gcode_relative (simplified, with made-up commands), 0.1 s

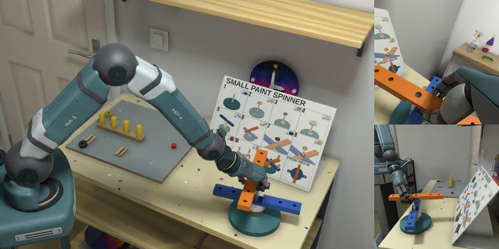R 670 -9 163, 21 35 -91, 84 -54 -1, 29, tips 16 25 124, 21 69 125, 5 69 125. Camera 171 -995 1135, 23 78 -57, 96 -27 2

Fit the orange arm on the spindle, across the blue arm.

G91 G1 X2.8 Y-4.5 Z-3.3 A0.1 B0.1 C-0.5 S14.9
